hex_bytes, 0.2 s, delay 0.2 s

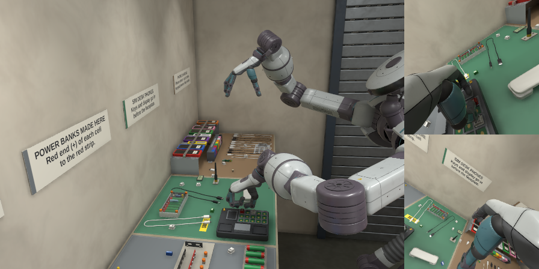R 177 288 1476, 1 100 0, -98 0 20, 119, tips 21 -14 152, 30 130 154, 6 130 155. L 136 725 1193, 0 100 0, 99 0 -14, 7, tips 24 -39 133, 26 -77 135, 9 -55 92. Base. Camera 773, -1 31 95, 100 4 0

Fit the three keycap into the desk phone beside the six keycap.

800800800800800800000800800800800800800800800800A746E875B7FD80582AF27800800800800800800800800800800800800
